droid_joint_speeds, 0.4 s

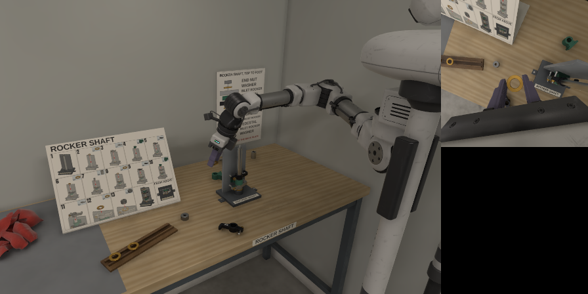R joints 20 102 -87 113 -97 76 56, 665 321 210, 30 22 -93, 64 -77 2, 33. Torso joints 688. Base. Camera -204 735 654, 83 -42 -38, -45 -89 1

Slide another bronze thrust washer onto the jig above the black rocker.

[0.58, 0.19, 0.14, 0.37, -0.15, 0.16, 0.87, 0.76, 0.000, 0.000, 0.000, 0.000]
